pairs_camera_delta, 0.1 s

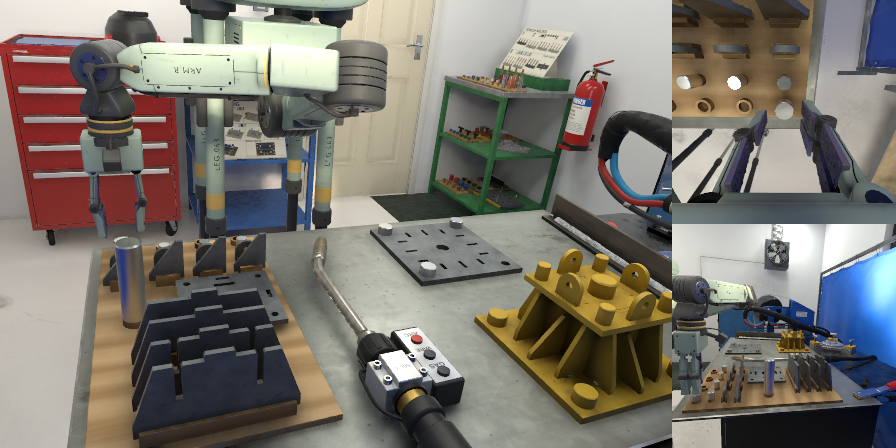R -351 -4 818, -8 91 41, -93 8 -35, 43. Base. Camera 432, 8 -91 -40

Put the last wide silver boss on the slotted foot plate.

position x=+0 y=+3 z=+2 rotation rx=-0.2 ry=-0.1 rz=+0.3 | base forward=+0 left=+0 turn_left=+0.0
